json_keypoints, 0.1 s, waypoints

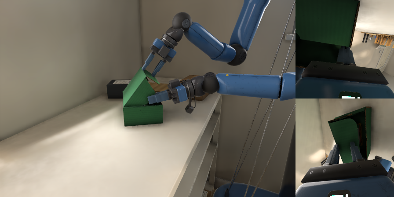R 577 -40 181, 59 6 -81, -81 -7 -59, 37. L 570 79 98, 97 9 -22, -8 100 2, 2. Base. Camera 562 789 342, 3 -95 -32, -100 -2 -3
{"right": {"points": [506.6, -47.5, 277.9, 599.9, -38.6, 197.6, 553.8, -42.4, 164.1]}, "left": {"points": [453.5, 68.8, 124.7, 569.1, 90.4, 98.0, 570.9, 68.1, 97.5]}, "base": [0.0, 0.0, 0.000]}

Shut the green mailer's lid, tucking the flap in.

{"right": {"points": [517.1, -46.8, 266.0, 606.6, -38.9, 181.6, 559.6, -42.6, 150.4]}, "left": {"points": [456.4, 69.6, 122.5, 572.1, 90.1, 95.8, 573.7, 70.1, 95.4]}, "base": [0.4, 0.9, 0.001]}
